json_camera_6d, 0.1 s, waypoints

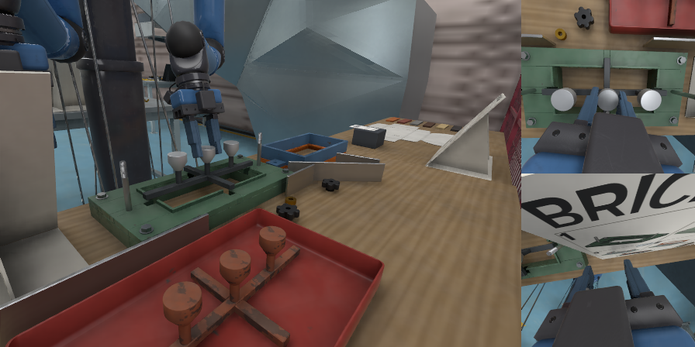R -325 -41 361, -5 93 36, -64 24 -73, 56. L -114 -49 570, 17 98 10, -75 20 -63, 35. Base. Camera 279, 5 -93 -36
{"right": {"position": [-0.325, -0.041, 0.361], "rotation": [0.769, 0.266, -0.582, -0.637, 0.241, -0.732], "gripper": 0.056}, "left": {"position": [-0.114, -0.049, 0.570], "rotation": [0.638, -0.031, -0.770, -0.751, 0.200, -0.630], "gripper": 0.035}, "base": [0.000, 0.000, 0.000]}

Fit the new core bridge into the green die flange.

{"right": {"position": [-0.326, -0.042, 0.361], "rotation": [0.766, 0.266, -0.585, -0.641, 0.239, -0.730], "gripper": 0.056}, "left": {"position": [-0.114, -0.048, 0.571], "rotation": [0.632, -0.030, -0.774, -0.755, 0.198, -0.625], "gripper": 0.000}, "base": [0.000, 0.000, 0.000]}
